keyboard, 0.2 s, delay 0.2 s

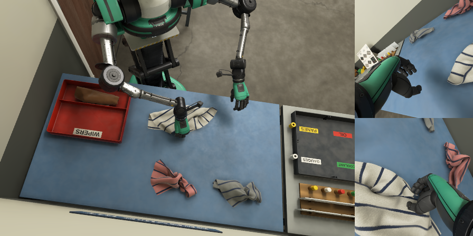R 110 1237 421, -10 95 29, 30 30 -90, 30, tips 15 24 124, 21 70 125, 4 69 125, -13 70 121, -28 72 109. L 386 1159 532, 4 98 -18, -23 19 95, 40, tips 15 -19 124, 21 -74 126, 4 -75 125, -12 -76 121, -27 -78 109. Base. Camera 2083, 6 93 36, 100 -7 0

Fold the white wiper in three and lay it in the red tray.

R> s2 x6 index 0 -2 0 middle 0 -3 0 little 1 0 0
